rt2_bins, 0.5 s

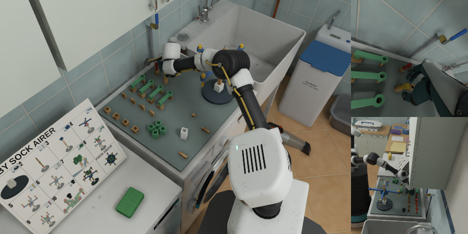R 598 -588 937, -8 -6 -100, 71 -70 -1, 34, tips 15 22 124, 24 71 125, 7 71 125, -10 40 66, -21 39 59. Base. Camera 135 334 1901, 25 -56 -79, -92 -40 0

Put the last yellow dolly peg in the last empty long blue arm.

0 128 128 127 128 128 128 191 129 132 128 128 125 128 128 124 128 128 128 128 128 128 128 128 128 128
